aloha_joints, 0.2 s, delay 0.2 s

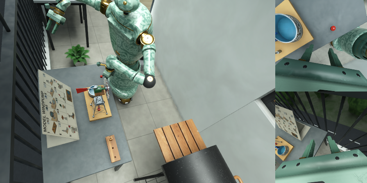R joints 111 60 -75 118 -136 87 21, 599 -233 318, 69 18 -70, 25 -97 0, 43. L joints 87 53 -81 130 -136 104 -25, 422 183 90, 4 -10 -99, -93 -38 0, 51. Torso joints 196. Base. Camera 929 761 1144, -49 -27 -83, -71 68 20
[1.512, 0.934, -1.411, 2.268, -2.367, 1.822, -0.444, 0.46, 1.934, 1.040, -1.310, 2.063, -2.374, 1.526, 0.365, 0.39, 0.196, 0.000, 0.000, 0.000]

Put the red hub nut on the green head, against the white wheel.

[1.507, 0.611, -1.546, 2.121, -2.496, 1.906, -0.347, 0.46, 1.934, 1.040, -1.309, 2.063, -2.373, 1.525, 0.366, 0.39, 0.196, 0.000, 0.000, 0.000]
